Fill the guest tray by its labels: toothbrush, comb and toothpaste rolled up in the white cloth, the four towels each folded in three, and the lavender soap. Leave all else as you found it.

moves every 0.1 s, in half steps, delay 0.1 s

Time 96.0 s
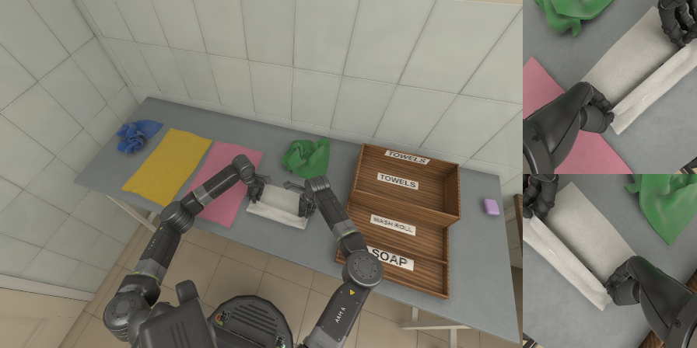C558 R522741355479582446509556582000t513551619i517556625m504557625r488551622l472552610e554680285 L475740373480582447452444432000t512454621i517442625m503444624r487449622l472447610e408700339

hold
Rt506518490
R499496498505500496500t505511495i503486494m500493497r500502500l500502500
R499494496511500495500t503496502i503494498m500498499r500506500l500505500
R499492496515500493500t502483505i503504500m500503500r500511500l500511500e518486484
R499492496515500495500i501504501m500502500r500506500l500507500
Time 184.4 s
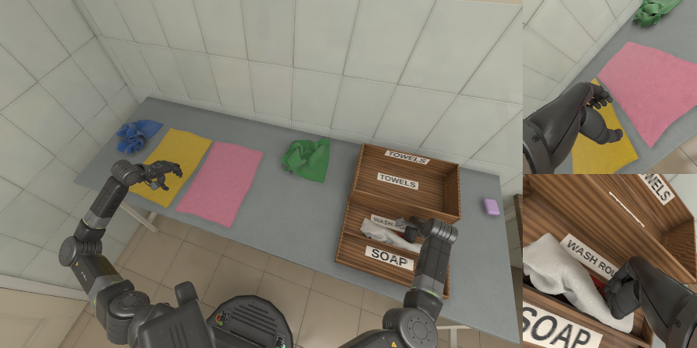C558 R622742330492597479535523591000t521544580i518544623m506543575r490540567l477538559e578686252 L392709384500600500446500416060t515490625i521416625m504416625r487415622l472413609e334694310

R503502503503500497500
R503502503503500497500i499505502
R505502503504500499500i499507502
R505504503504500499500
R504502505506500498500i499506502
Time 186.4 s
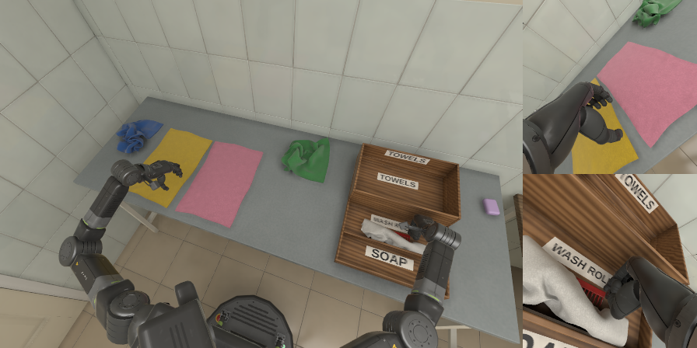C558 R628742333497600491536509593000t521544580i517550625m506543575r490540567l477538559e578688251 L392709384500600500446500416060t515490625i521416625m504416625r487415622l472413609e334694309

R508500498504500499500
R507500496i499505502
R507500496501500497500i500502500
R509500495503500497500i499500500
R510500497i500499500
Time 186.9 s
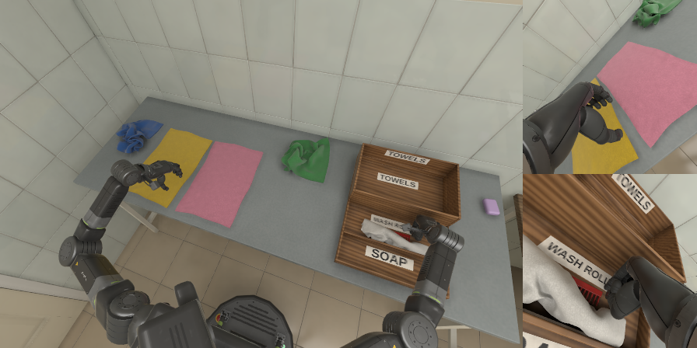C558 R630743333498600494536506593000t521544580i517550625m506543575r490540567l477538559e578689250 L392709384500600500446500416060t515490625i521416625m504416625r487415622l472413609e334694310

R507498496502500499500
R505498496504500499500i500501500
R507498496
Ri500499500
Ri499503501
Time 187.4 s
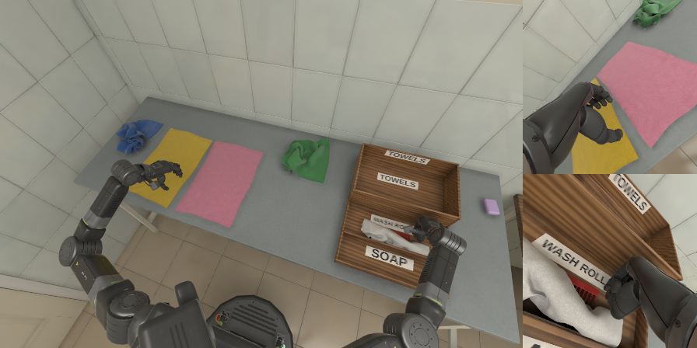C558 R632743333499600497536504593000t521544580i517549625m506543575r490540567l477538559e578689250 L392709384500600500446500416060t515490625i521416625m504416625r487415622l472413609e334694310

R500498500
Ri500501500
hold
R499496498i500501500
R494486495502500499500i499503501
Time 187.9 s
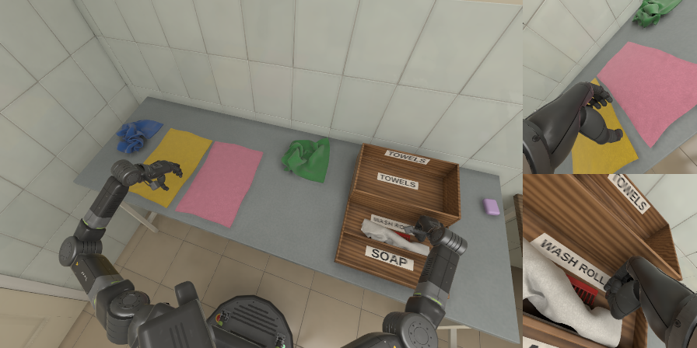C558 R632743333499600497536504593000t521544580i517549625m506543575r490540567l477538559e578689250 L392709384500600500446500416060t515490625i521416625m504416625r487415622l472413609e334694310

R489474493i500499500
R485466492502500499500e510484472
R486466494502500499500e507484475
R486466494504500499500e509486474
R486468494i500499500e508488479
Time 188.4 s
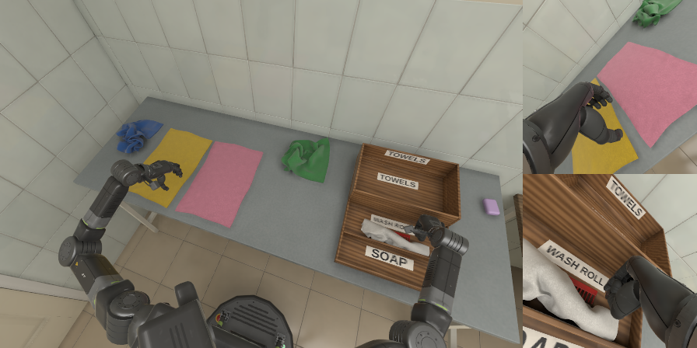C558 R629736332500600498536502593000t521544580i517549625m506543575r490540567l477538559e581686243 L392709384500600500446500416060t515490625i521416625m504416625r487415622l472413609e334693309

R487466493502500499500
R486466494
R482466491502500499500
R481466491
R480466489
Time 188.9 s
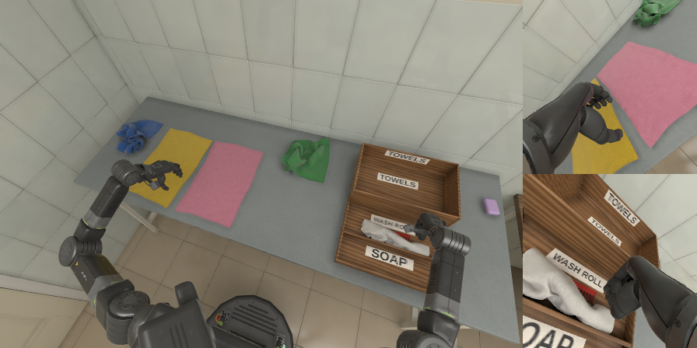C558 R625728331501600500536500593000t521544580i517547624m506543575r490540567l477538559e582683237 L392709384500600500446500416060t515490625i521416625m504416625r487415622l472413609e334693309

R478466490
R480466489
R480468489
R487480493
R494492495
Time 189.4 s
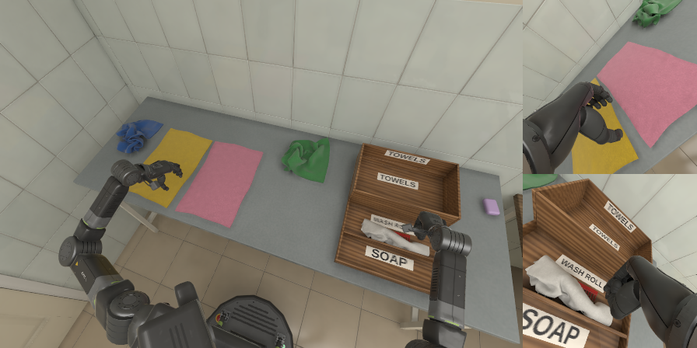C558 R620720328501600500536499593000t521544580i517547624m506543575r490540567l477538559e583681233 L392709384500600500446500416060t515490625i521416625m504416625r487415622l472413609e334693309

hold
hold
hold
Rt499500508i499509503m500500504
Rt498492529i499527505m499504521r500498513l501499506
Rt495468543i501546503m498527543r499511539l501501527
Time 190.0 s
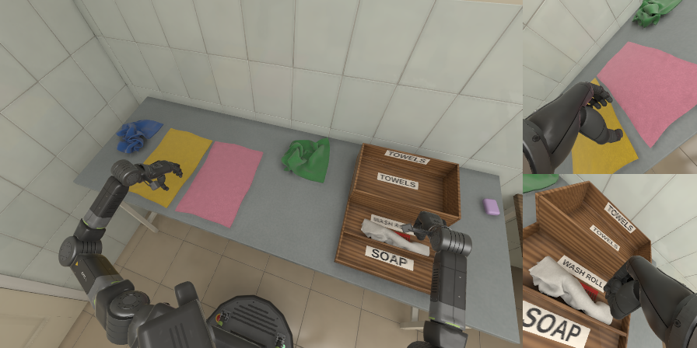C558 R620720328500600500536500593000t521544585i517551625m506543577r490540567l477538559e583681233 L392709384500600500446500416060t515490625i521416625m504416625r487415622l472413609e334693309

Rt495449534i503544499m497552544r497547554l497525546
Rt496454516i505534495m499552528r498565541l493555540
Rt498471501m500535509r499549518l494561517
Ri502512497m500516500r500523500l498538499
Rt500495499m500510500r500511498l501516495
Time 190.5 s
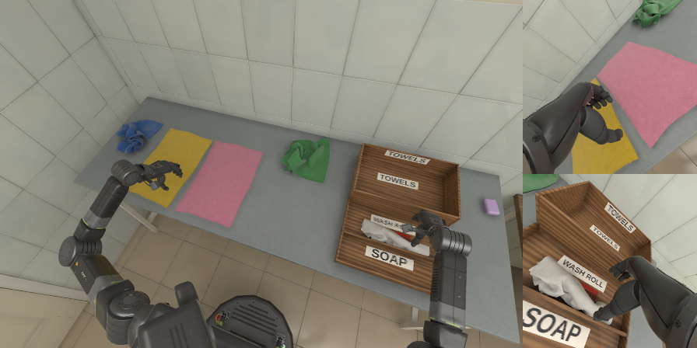C558 R620720328500600500536500593093t515491624i521600626m504599626r488598624l472592608e583681233 L392709384500600500446500416060t515490625i521416625m504416625r487415622l472413609e334693309

Rm500506500r500508498l501506497
hold
Rl500504498
hold
hold
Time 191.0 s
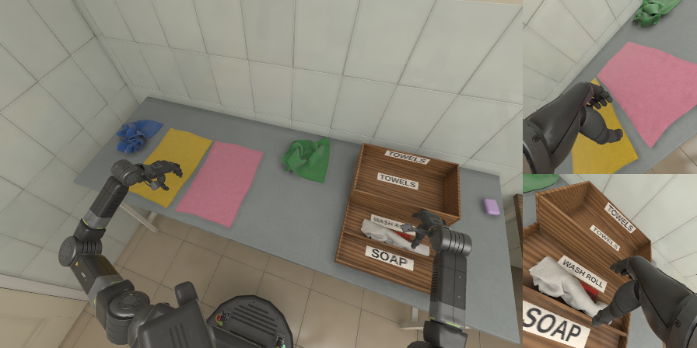C558 R620720328500600500536500593096t515488623i521605625m504606626r488607622l473601604e583681233 L392709384500600500446500416060t515490625i521416625m504416625r487415622l472413609e334693309

Rl499502499
hold
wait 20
R492502502t500502501i500499501m500498500r500497500l500499501
R483506505500502500500t500505502i500497501m500497500l500498501
R479508507t500507502i500498501m500499500r500496500l500497502
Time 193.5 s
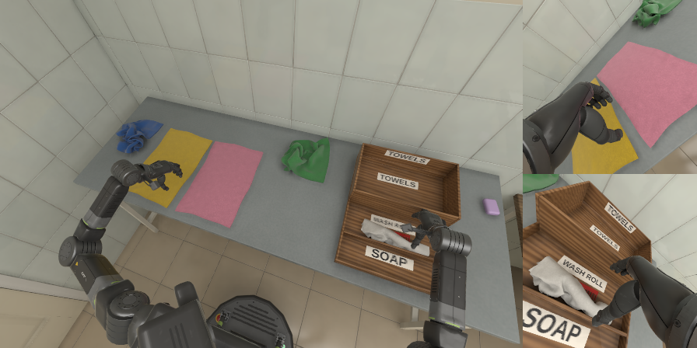C558 R619720329500600500536500593096t515488623i521604625m504605626r488605622l472604603e583681233 L392709384500600500446500416060t515490625i521416625m504416625r487415622l472413609e334693309

R478508505500504500500t500510502i500497501m500499500r500496500l500497502
R478508505t500502500i500496500m500496500r500496500l500499501
R479508507500502500500t500503500r500495500l501497501
R481508506501502502500t500501499i500500499m500496500r500496500l501496502
R481508506501504502500t500503500i500500499m500495500r500495500l500499501
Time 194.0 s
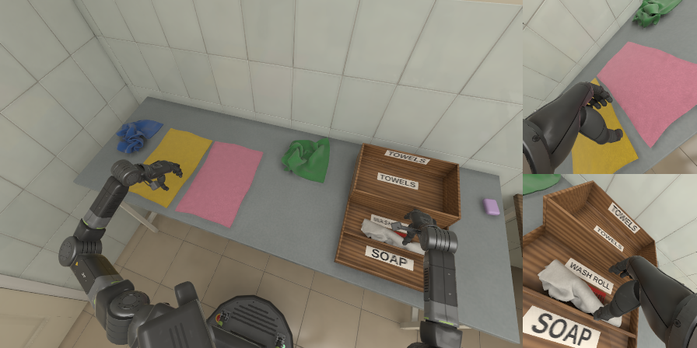C558 R614723330500600500539500592087t515496625i521596627m504601625r488599622l472600605e583682233 L392709384500600500446500416060t515490625i521416625m504416625r487415622l472413609e334693309

R481508506500504500500t500503500i500498498r500496500l500496502
R479508507t500504500i500498498m500495500r500495500
R479508507500502500500i500510498m500495500r500496500l500496502
R479508507500504500500t500503500m500495500r500495500l500496502e499494498
R481508506t500503500m500495500e500492500
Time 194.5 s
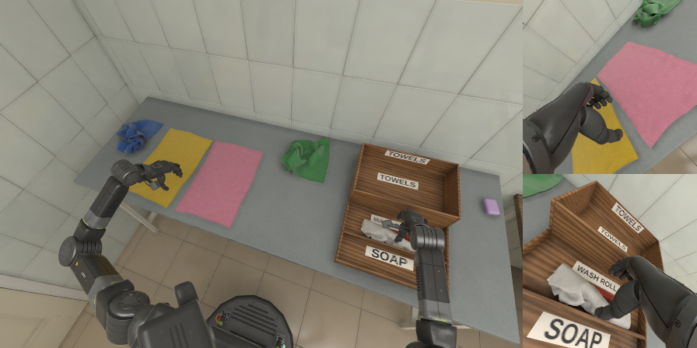C558 R608726333500600500542500591079t515502625i521599626m504594625r488592622l472593608e583682233 L392709384500600500446500416060t515490625i521416625m504416625r487415622l472413609e334693309

R480506504500504500500t500504500m500495500r500495500l500495501e500498500
R478508505m500495500e499506503
R479508507500502500500t500503500m500495500r500495500l500497500
R481506506500502500500t499503500m500495500l499500499
R482510503500504500500t499503500m500496500l499502499
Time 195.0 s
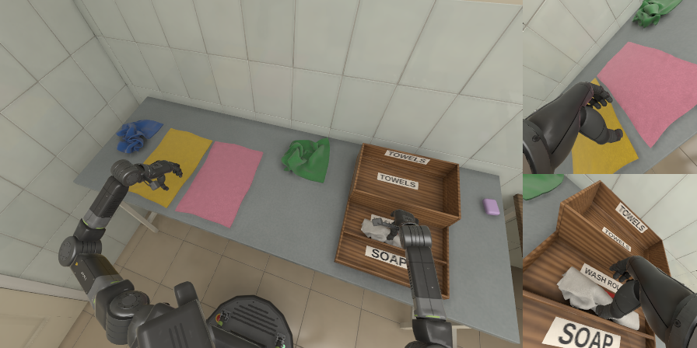C558 R603728335500600500544500590073t515506625i521602625m504586625r488585622l473583611e583683234 L392709384500600500446500416060t515490625i521416625m504416625r487415622l472413609e334693309

R488514502t500503500l499503498
R496518501t500503500l499503498
R500518500i500499501m500499500r500504500l499507498
R499518498t500500499i500499500r500499500l499506498
R499520498t500501500i500494500r500499500l499503498
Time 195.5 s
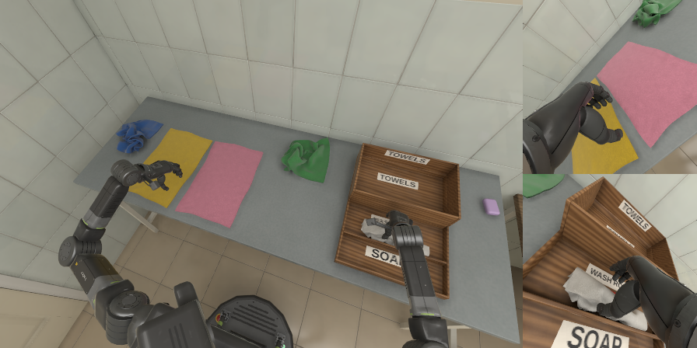C558 R601733335500600500545500589067t515510625i521602626m504583626r488586622l473584611e583684235 L392709384500600500446500416060t515490625i521416625m504416625r487415622l472413609e334693309

R499520498i500490500l500501499
R499518498i500489500l499501499
R499518498i500489500l499503498
R499520498t500501500i500501500m500499500r500499500l499502498
R499518498t500508499i500501500m500496499r500498500l499501498
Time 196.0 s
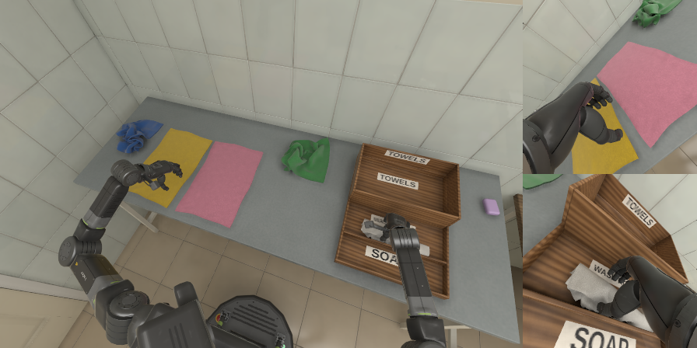C558 R601739335500600500545500589059t515511625i521587626m504582626r488584622l473582611e583686235 L392709384500600500446500416060t515490625i521416625m504416625r487415622l472413609e334693309

R499510498t500500499i500497500m500501500r499500500l500502498
Rt500498500i500497500
Ri500497499r500501500l500502500
Ri500496500m500501500
Rt500501500i500501500m500499500r500499500l500499500
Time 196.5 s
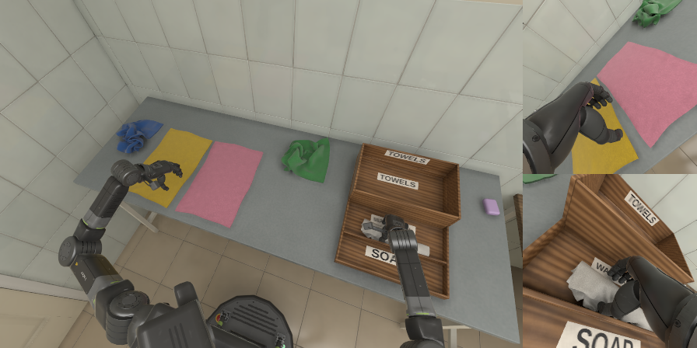C558 R601741335500600500545500589058t515511624i521586625m504583625r487583622l473585609e583687235 L392709384500600500446500416060t515490625i521416625m504416625r487415622l472413609e334693309

Rt500505500i500496500m500495500r500495500l500495500
R499498496i500495500l500495500
R498498494t500508500i500491500m500492500r500492500l500492500
R498498494t500510500i501488500m500489500r500490500l500490500
Rt500511500i501488500m500488500r500488500
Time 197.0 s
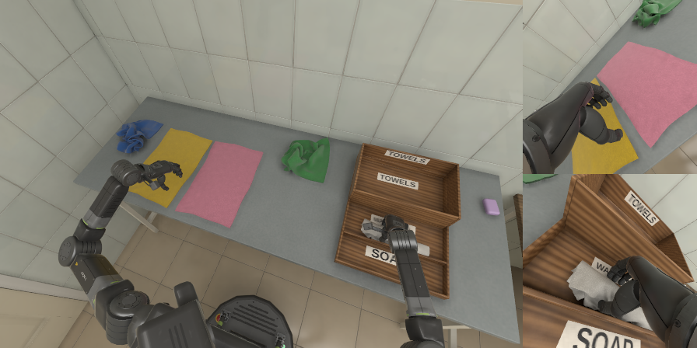C558 R601741335500600500545500589044t515518624i521579626m504576626r487576622l473578609e583687234 L392709384500600500446500416060t515490625i521416625m504416625r487415622l472413609e334693309

R499498496t500510500i500488500m500487500r500488500l500490500
R498498494t500503500i500495500m500494500r500495500l500495500
R498498494t500504500i500494500m500494500r500495500l500495500
R498496494t500504500i500494500m500494500r500495500l500495500
Rt500505500m500493499l500495500
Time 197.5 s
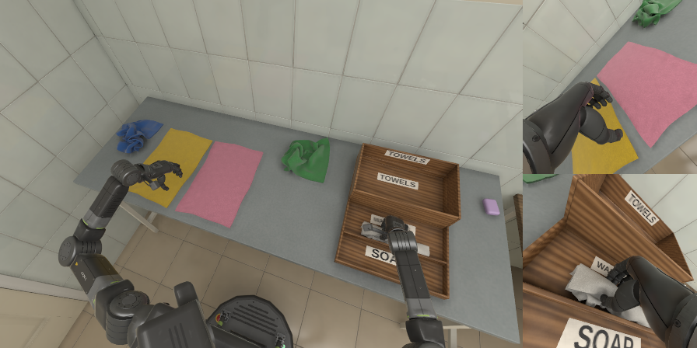C558 R601741334500600500545500589023t515527625i521566626m504564626r487564622l472567609e583687234 L392709384500600500446500416060t515490625i521416625m504416625r487415622l472413609e334693309

R499498498t500506500i500494500m500493499r500494500l500495500
Rt500506500i500494500m500492499r500494500l500495500
Rt500507499i500494499r500494500l500495500
Ri500493499m500493499r500494500l500495500
Rt500504499i500493500m500498499r500494499l500495500
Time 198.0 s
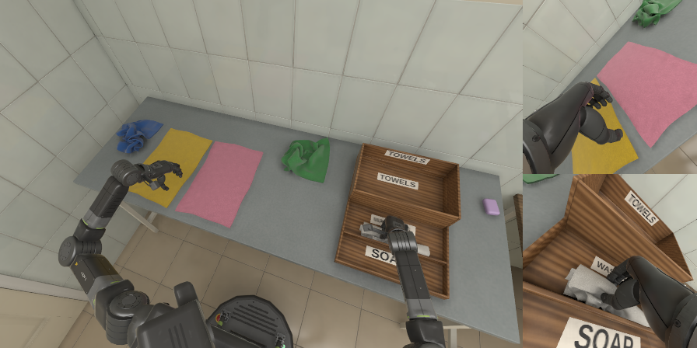C558 R601741334500600500545500589012t515530626i521558626m504557627r487555622l472558609e583687233 L392709384500600500446500416060t515490625i521416625m504416625r487415622l472413609e334693309

Rr500493499l500495500
Ri499492499r501493499l501495500
Rt501513497i499493497m500495498r501494499l501494500
Rt502519495i499491496m500494498
hold
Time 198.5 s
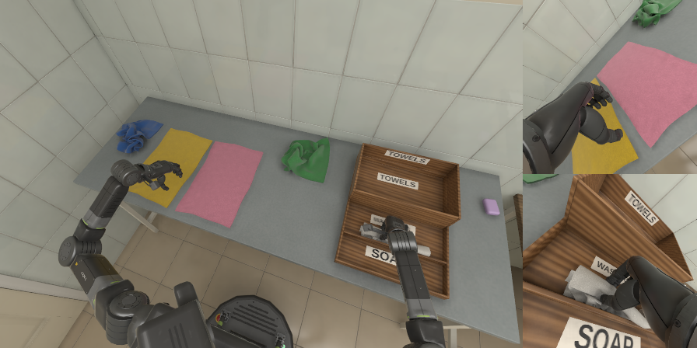C558 R601741334500600500545500589012t515528626i521554626m504555626r487551623l472551609e583687233 L392709384500600500446500416060t515490625i521416625m504416625r487415622l472413609e334693309

Rt501519495r501495498
Rt501520495i499491497m501494498
Rt501521494i499490496
Rt501522494i499489496m501494497
hold
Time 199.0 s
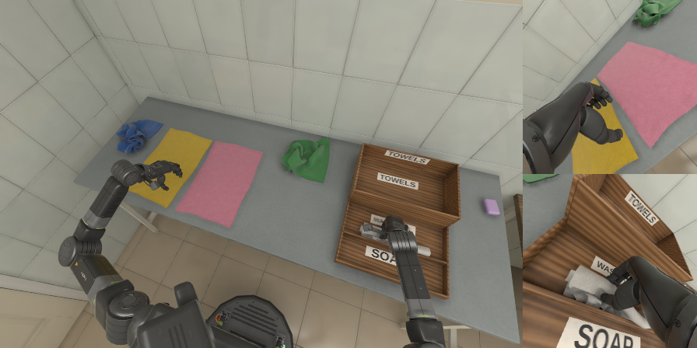C558 R601741334500600500545500589010t515529626i521555626m504554626r487550623l473549609e583687233 L392709384500600500446500416060t515490625i521416625m504416625r487415622l472413609e334693309

hold
hold
hold
hold
hold
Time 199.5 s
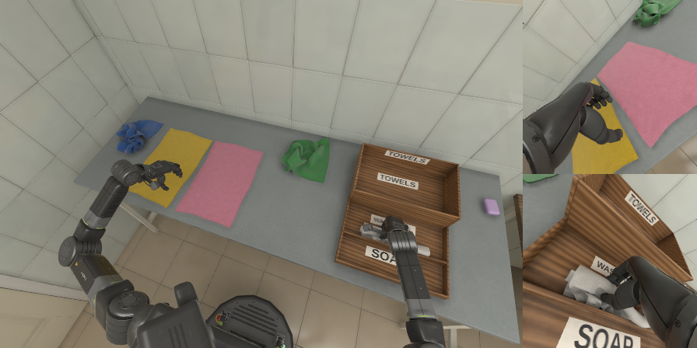C558 R601741334500600500545500589010t515530626i521555626m504554626r487550623l473549609e583687233 L392709384500600500446500416060t515490625i521416625m504416625r487415622l472413609e334693309

hold
hold
hold
hold
hold
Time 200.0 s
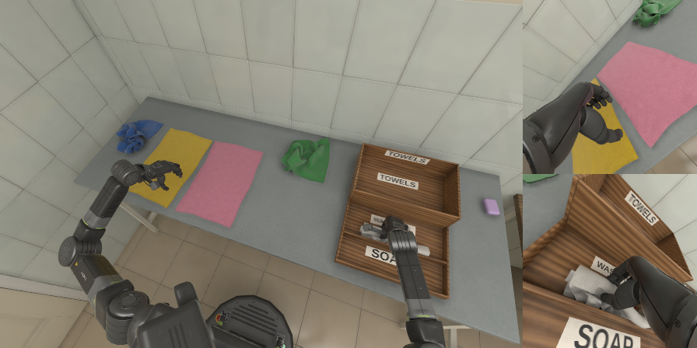C558 R601741334500600500545500589010t515530626i521555626m504554626r487550623l473549609e583687233 L392709384500600500446500416060t515490625i521416625m504416625r487415622l472413609e334693309

hold
hold
hold
hold
hold
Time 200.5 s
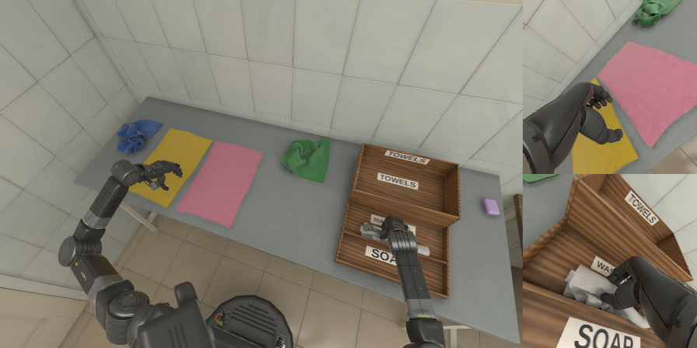C558 R601741334500600500545500589010t515530626i521555626m504554626r487550623l473549609e583687233 L392709384500600500446500416060t515490625i521416625m504416625r487415622l472413609e334693309

hold
Rr501495498
hold
hold
hold
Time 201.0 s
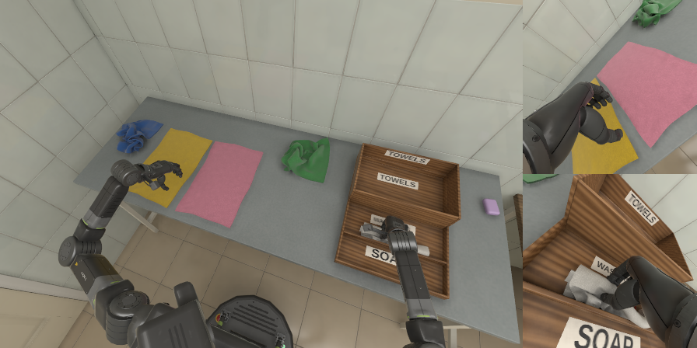C558 R601741334500600500545500589010t515530626i521555626m504554626r487550623l473549609e583687233 L392709384500600500446500416060t515490625i521416625m504416625r487415622l472413609e334693309

hold
hold
Rt501521494
Rt501516495i499491497m500496498r501496498
R499498498t500515496i499492497
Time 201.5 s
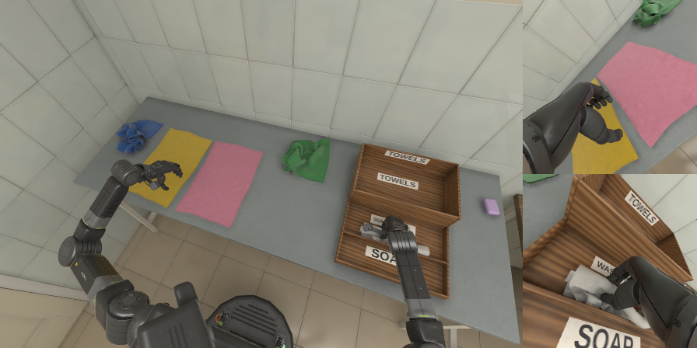C558 R601741334500600500545500589010t515530626i521555626m504554626r487550623l473549609e583687233 L392709384500600500446500416060t515490625i521416625m504416625r487415622l472413609e334693309

R499492498502500499500
R500484500502498499500t501517495i500491497m500495498
R501478502504498499500
R501476502504498499500t501518495
R501476502503498497500i499490497
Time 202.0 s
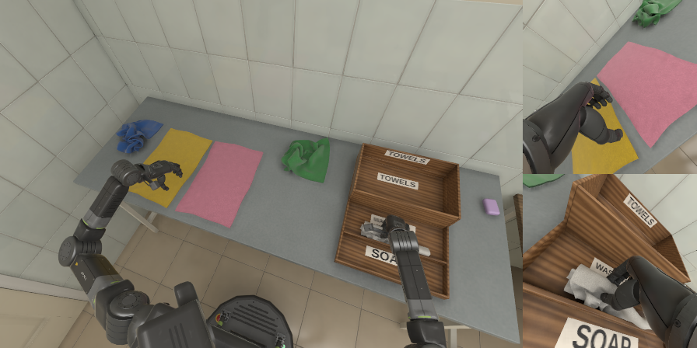C558 R601738334500600502544498590009t516530625i522556627m504554626r487550623l473549609e583686233 L392709384500600500446500416060t515490625i521416625m504416625r487415622l472413609e334693309

R501476502503498497500
R501476502t500518495
R501476502502498499500i498490496
R501476502504498499500t500519495
R503476501504498499500t500520494i499489496m501495498r501496498
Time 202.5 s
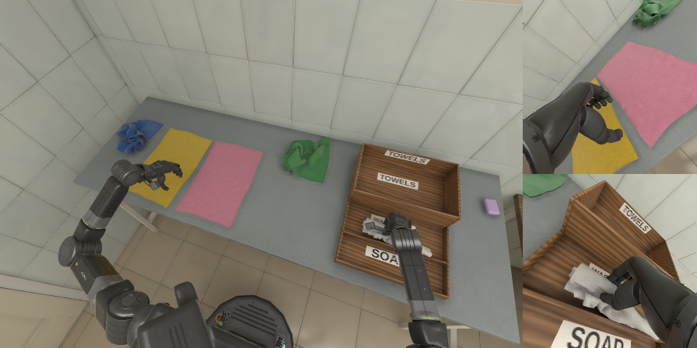C558 R601733335502600504543496590009t517530625i522555627m504553626r487549623l473549609e583685233 L392709384500600500446500416060t515490625i521416625m504416625r487415622l472413609e334693309

R501478502504498499500
R501478502504498499500t500521494
R500478500503498497500
R500476500503498497500
R500482500502498499500m500494497
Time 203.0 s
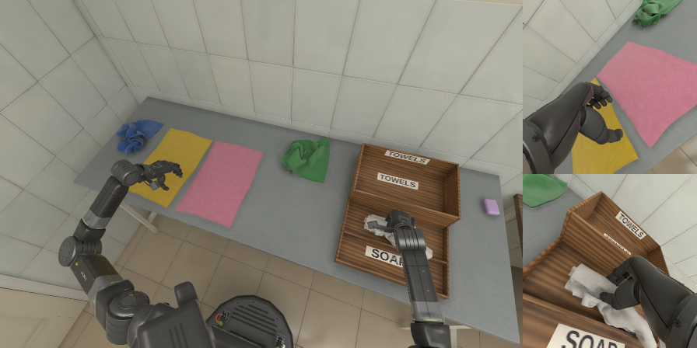C558 R602727336503600507541492591009t517530626i522556627m505554626r487549623l473549609e583684232 L392709384500600500446500416060t515490625i521416625m504416625r487415622l472413609e334693309

hold
Ri498487495
hold
hold
hold
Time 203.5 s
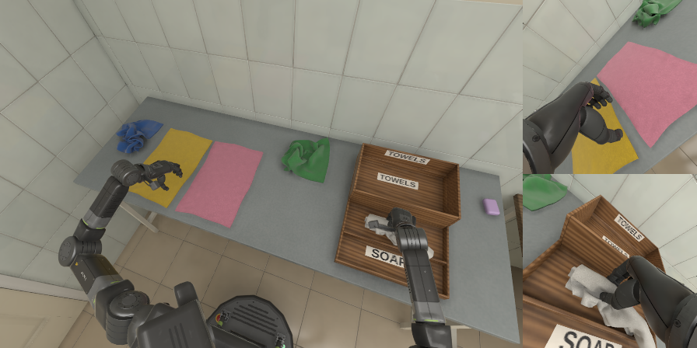C558 R602726336503600508540491591009t517530626i521556627m504553626r487549623l473549609e583684232 L392709384500600500446500416060t515490625i521416625m504416625r487415622l472413609e334693309

hold
hold
Ri500488496
hold
hold
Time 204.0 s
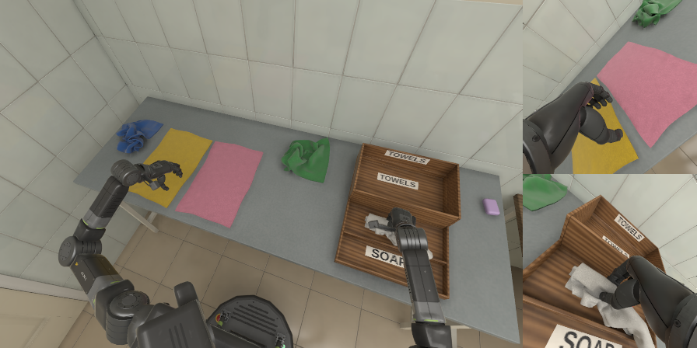C558 R602726336503600508540492591008t518531626i521555626m504553626r487549623l473549609e583684232 L392709384500600500446500416060t515490625i521416625m504416625r487415622l472413609e334693309

hold
hold
hold
hold
hold
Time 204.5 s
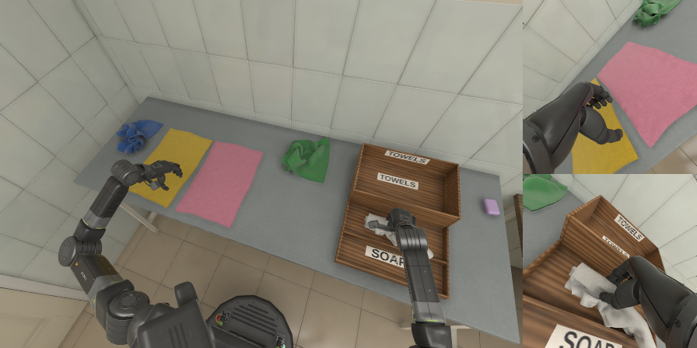C558 R602726336503600508540492591008t518530626i522555627m504553626r487549623l473549609e583684232 L392709384500600500446500416060t515490625i521416625m504416625r487415622l472413609e334693309

hold
hold
hold
hold
hold
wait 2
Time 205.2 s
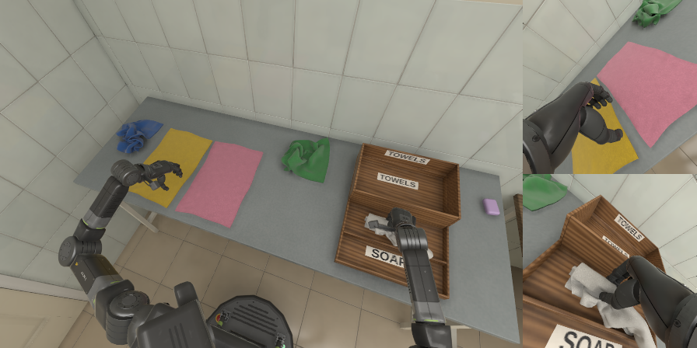C558 R602726336503600508540492591008t518530626i522555627m504553626r487549623l473549609e583684232 L392709384500600500446500416060t515490625i521416625m504416625r487415622l472413609e334693309

hold
hold
hold
hold
hold
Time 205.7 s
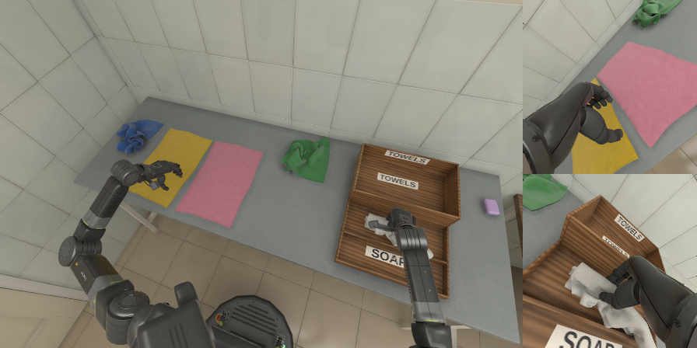C558 R602726336503600508540492591008t518530626i522555627m504553626r487549623l473549609e583684232 L392709384500600500446500416060t515490625i521416625m504416625r487415622l472413609e334693309

hold
hold
hold
hold
hold
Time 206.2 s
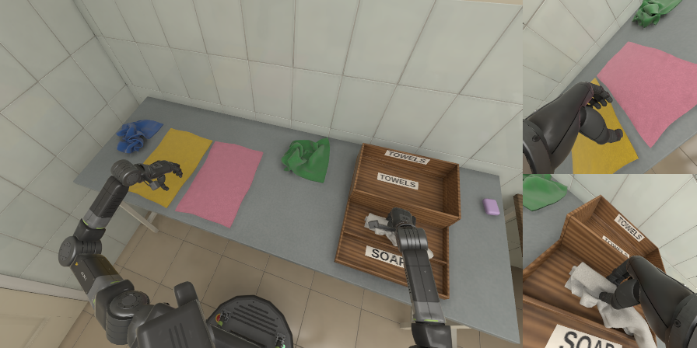C558 R602726336503600508540492591008t518530626i522555627m504553626r487549623l473549609e583684232 L392709384500600500446500416060t515490625i521416625m504416625r487415622l472413609e334693309

hold
R489480499500498500500e501490504
R479464500498496501500e501482504
R475456499496496501500
R475458499496496501500
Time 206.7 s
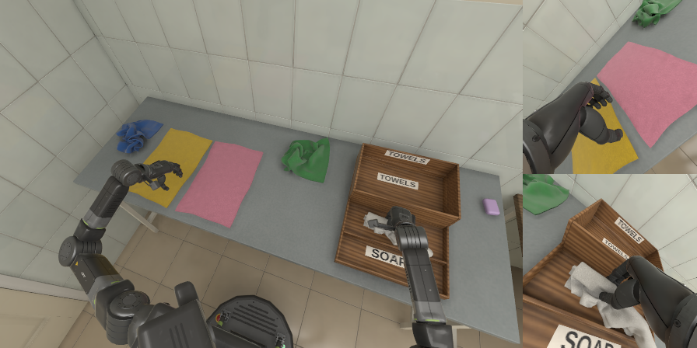C558 R600722337503600508539492592008t518530626i522555627m504553626r487549623l473549609e583682232 L392709384500600500446500416060t515490625i521416625m504416625r487415622l472413609e334693309

R473458500496494501500
R471460501
R457474503498496501500
R442490508498496501500
R434496510498494501500
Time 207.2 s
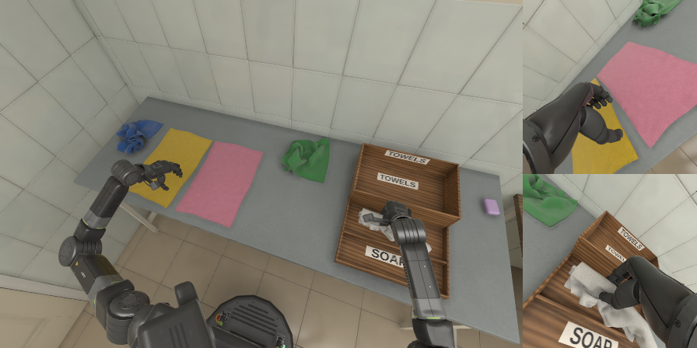C558 R590713337501600505535495594008t518530626i522555627m504553626r487549623l473549609e583679235 L392709384500600500446500416060t515490625i521416625m504416625r487415622l472413609e334693309

R432498511
R432498511498496501500
R432500509498496501500
R433498508500496500500e496494520
R433498508500496500500
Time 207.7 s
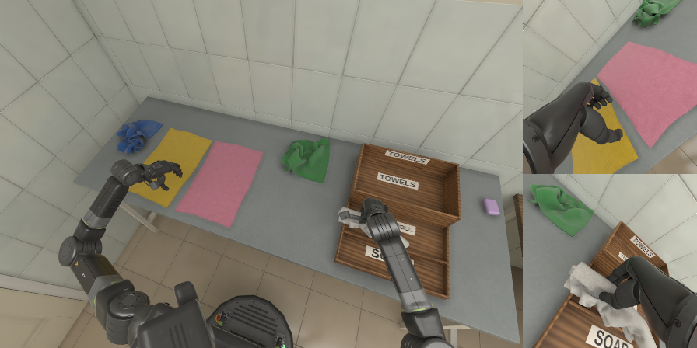C558 R572714341501600503532496595008t518530626i522555627m504553626r487549623l473549609e582679240 L392709384500600500446500416060t515490625i521416625m504416625r487415622l472413609e334693309

R433498508498496501500
R432500511498496501500
R434498510498496501500
R433498508498496501500
R433498508500496500500
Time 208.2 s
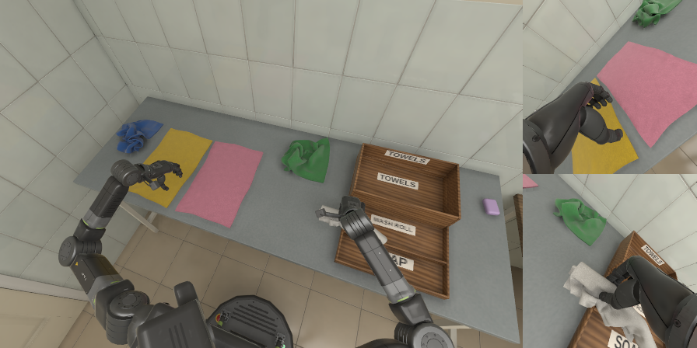C558 R554714343501600502528498596008t519530626i522555627m504553626r487549623l473549609e580679248 L392709384500600500446500416060t515490625i521416625m504416625r487415622l472413609e334693309

R433498508500496500500e488492535
R434498510498496501500
R434498510498496501500
R433498508498496501500
R433498508500496500500
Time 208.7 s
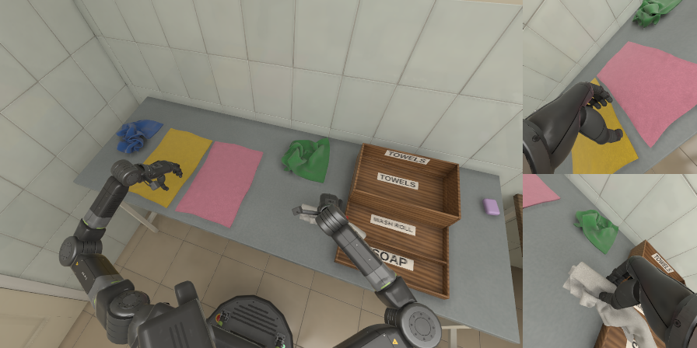C558 R536714346501600501525499597008t519530626i522555627m504553625r487549623l473549609e575678259 L392709384500600500446500416060t515490625i521416625m504416625r487415622l472413609e334694310

R433498508500496500500
R435498508499496503500
R435498508498496501500
R434498510500496500500e471494542
R434500510500496500500e471492541
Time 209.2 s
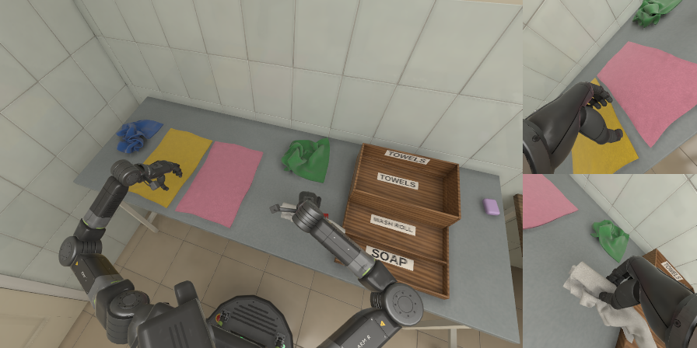C558 R519714349500600500521500598008t519530626i522555627m504553625r487549623l473549609e568678270 L392709384500600500446500416060t515490625i521416625m504416625r487415622l472413609e334694309

R437500507498496501500
R446504502496496501500
R456510499494498502500
R462516499492498502500
R461516497492498502500
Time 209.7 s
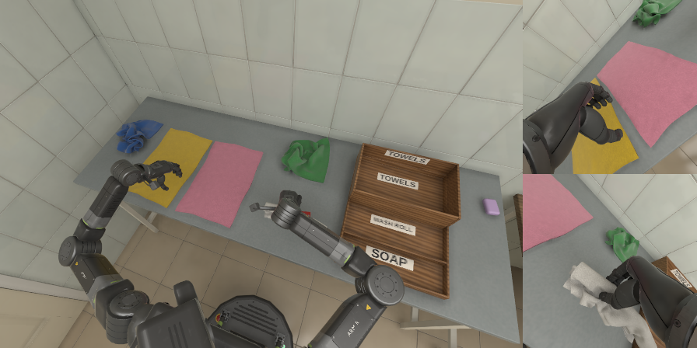C558 R505716351500600498519502598008t519530626i522555627m504553625r487549623l473549609e562678277 L392709384500600500446500416060t515490625i521416625m504416625r487415622l472413609e334693309

R461516497492498502500
R461514497492498500500
R461514497492498500500
R461516497494498502500
R461516497494500502500
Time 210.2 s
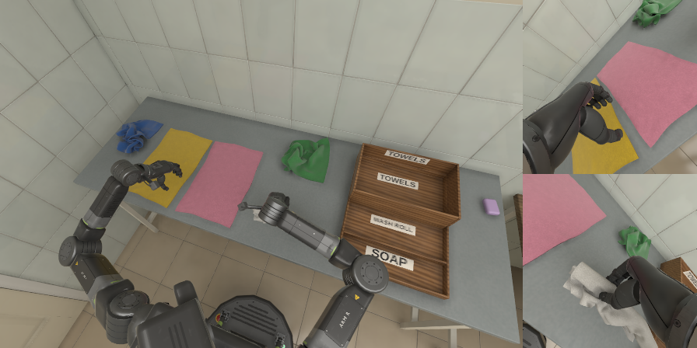C558 R494720350499599490517510598008t519530626i522555627m504553625r487549623l473549609e555680284 L392709384500600500446500416060t515490625i521416625m504416625r487415622l472413609e334693309

R461516497492500500500
R461514497492498500500e469500522
R463514497494498502500e472500519
R478506496
R493502498498500501500
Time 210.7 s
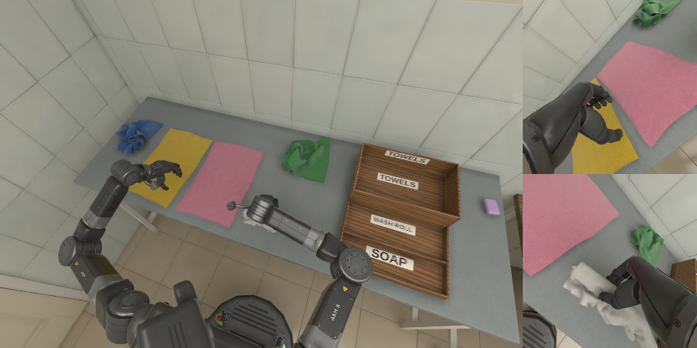C558 R483726350497599483515517597008t519530626i522555627m504553625r487549623l473549609e547681290 L392709384500600500446500416060t515490625i521416625m504416625r487415622l472413609e334693309

hold
R501496497
hold
hold
R503496497
